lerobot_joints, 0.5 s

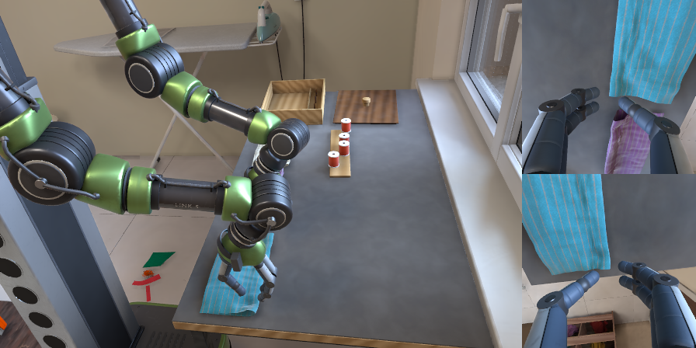R joints -14 11 64 9 -111 15, 443 -116 68, 5 0 -100, 100 0 5, 27, tips 0 -23 145, 12 21 147, -12 21 146. L joints -16 13 62 11 -111 17, 445 99 68, 4 0 -100, -100 0 -4, 26, tips 0 22 146, 12 -21 146, -12 -21 146. Torso joints 757. Base. Camera 640 -668 729, -21 81 -55, 98 19 -11
{"right_j1.pos": -14.0, "right_j2.pos": 11.5, "right_j3.pos": 63.8, "right_j4.pos": 9.0, "right_j5.pos": -111.3, "right_j6.pos": 14.6, "right_grip.pos": 21, "right_thumb_x.pos": 0.0, "right_thumb_y.pos": -22.5, "right_thumb_z.pos": 145.2, "right_index_x.pos": 11.5, "right_index_y.pos": 21.3, "right_index_z.pos": 146.7, "right_middle_x.pos": -11.5, "right_middle_y.pos": 21.2, "right_middle_z.pos": 146.4, "left_j1.pos": -16.0, "left_j2.pos": 12.8, "left_j3.pos": 61.9, "left_j4.pos": 10.6, "left_j5.pos": -110.6, "left_j6.pos": 16.7, "left_grip.pos": 21, "left_thumb_x.pos": 0.0, "left_thumb_y.pos": 22.5, "left_thumb_z.pos": 145.8, "left_index_x.pos": 11.5, "left_index_y.pos": -21.3, "left_index_z.pos": 146.4, "left_middle_x.pos": -11.5, "left_middle_y.pos": -20.9, "left_middle_z.pos": 146.3, "t1.pos": 757.1, "forward.pos": 0.0, "left.pos": 0.0, "turn_left.pos": 0.0}

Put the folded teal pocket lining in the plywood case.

{"right_j1.pos": -14.1, "right_j2.pos": 16.5, "right_j3.pos": 50.8, "right_j4.pos": 8.9, "right_j5.pos": -105.7, "right_j6.pos": 12.9, "right_grip.pos": 21, "right_thumb_x.pos": 0.0, "right_thumb_y.pos": -22.2, "right_thumb_z.pos": 144.9, "right_index_x.pos": 11.5, "right_index_y.pos": 21.4, "right_index_z.pos": 146.8, "right_middle_x.pos": -11.5, "right_middle_y.pos": 21.3, "right_middle_z.pos": 146.4, "left_j1.pos": -15.8, "left_j2.pos": 16.2, "left_j3.pos": 51.1, "left_j4.pos": 10.2, "left_j5.pos": -104.9, "left_j6.pos": 15.4, "left_grip.pos": 21, "left_thumb_x.pos": 0.0, "left_thumb_y.pos": 22.9, "left_thumb_z.pos": 146.0, "left_index_x.pos": 11.5, "left_index_y.pos": -21.4, "left_index_z.pos": 146.3, "left_middle_x.pos": -11.5, "left_middle_y.pos": -21.0, "left_middle_z.pos": 146.3, "t1.pos": 757.1, "forward.pos": 0.0, "left.pos": -0.1, "turn_left.pos": 0.0}
